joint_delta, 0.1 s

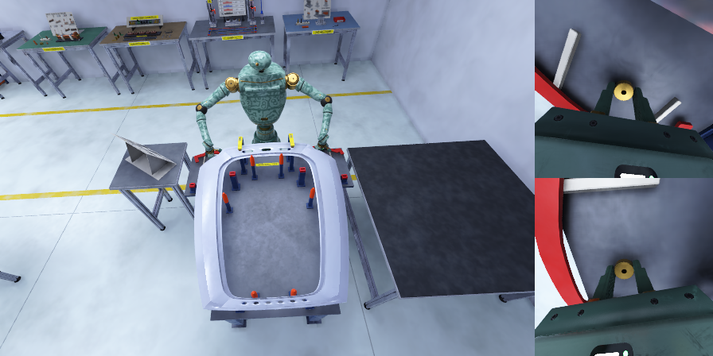R joints 50 62 -78 76 93 -68 -65, 418 -468 25, -1 -2 -100, 98 17 -1, 32. L joints 59 61 -90 75 96 -63 55, 428 463 25, 0 1 -100, 35 -94 0, 33. Torso joints 353. Base. Camera 1734 15 1481, -60 -1 -80, 4 100 -4

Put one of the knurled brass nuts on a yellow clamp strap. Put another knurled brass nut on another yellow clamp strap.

R510517502527507482515490 L512517502527503482515490
